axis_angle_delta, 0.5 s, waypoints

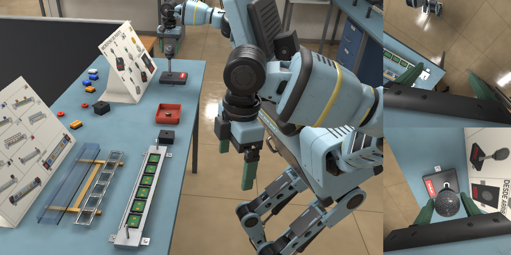R 325 -743 1020, 1 -1 -100, 92 -39 2, 63. L 440 345 1174, 0 0 -100, 0 100 0, 110. Base. Camera 679 819 1604, -25 -80 -55, -96 28 1

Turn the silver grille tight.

right position: 0.0 0.0 0.0; rotation: -0.01 0.01 1.00 45.5; gripper: 3.8
